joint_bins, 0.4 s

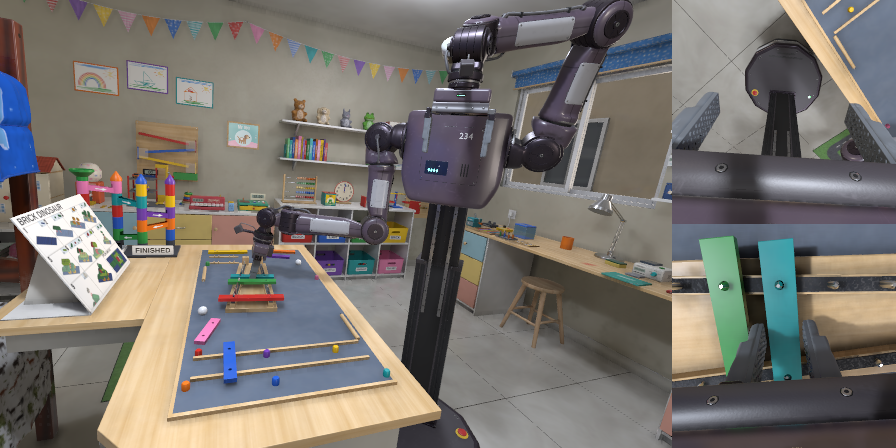R joints 2 -5 65 99 7 -83 -21, 262 -578 54, 13 -16 -98, -79 -62 0, 32. L joints 164 13 -124 110 -50 63 -172, 374 26 523, 0 0 -100, 0 -100 0, 110. Torso joints 832. Base. Camera 1144 97 484, -90 -39 -20, -41 91 10

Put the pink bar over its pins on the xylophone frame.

128 128 128 129 128 127 128 92 128 128 128 128 128 128 128 255 128 128 128 128
